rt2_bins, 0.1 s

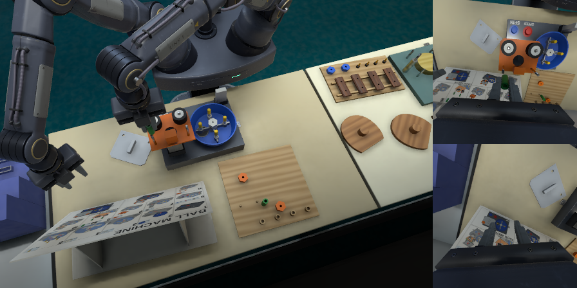R 455 -502 183, 0 0 -100, -49 87 0, 41. L 407 -264 281, 1 0 -100, -2 100 0, 15. Base. Camera 781 -185 913, -40 11 -91, 27 96 0

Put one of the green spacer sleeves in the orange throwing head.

0 128 128 128 128 128 128 161 128 128 124 128 128 128 254 128 128 128
